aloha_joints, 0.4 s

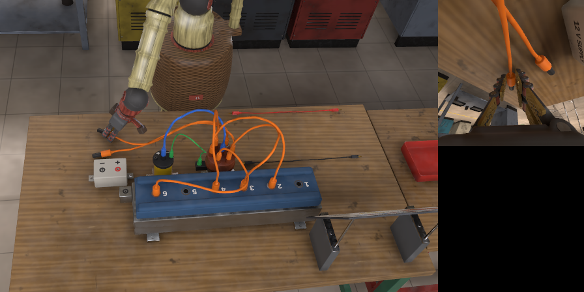R joints 31 2 73 63 -32 50 122, 425 -364 853, -26 -32 -91, 77 -64 0, 21. Torso joints 218. Base. Camera 1589 -351 2262, -59 21 -78, 20 97 11
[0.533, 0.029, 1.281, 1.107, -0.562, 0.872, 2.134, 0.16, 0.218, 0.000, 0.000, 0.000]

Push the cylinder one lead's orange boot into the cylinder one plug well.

[0.486, -0.066, 1.243, 1.170, -0.575, 0.903, 2.019, 0.00, 0.218, 0.000, 0.000, 0.000]
